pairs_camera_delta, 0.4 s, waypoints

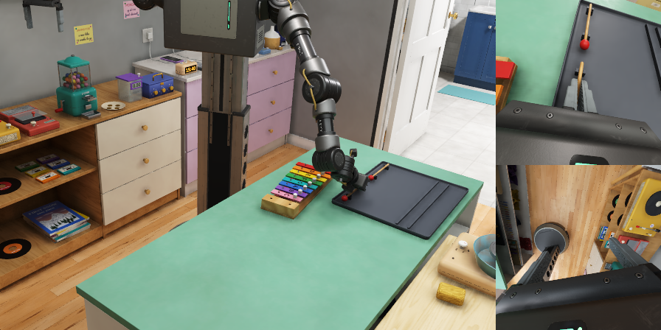R -709 -485 1821, -5 90 44, -97 -15 19, 110. L 403 79 1892, 44 33 84, 79 30 -53, 6. Base. Camera 1688, 5 -90 -44

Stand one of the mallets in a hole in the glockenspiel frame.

R: position x=+0 y=+0 z=+0 | L: position x=+1 y=-60 z=-30 rotation rx=-2.2 ry=-1.0 rz=+2.0 grip=-6 | base forward=+0 left=+0 turn_left=+0.0
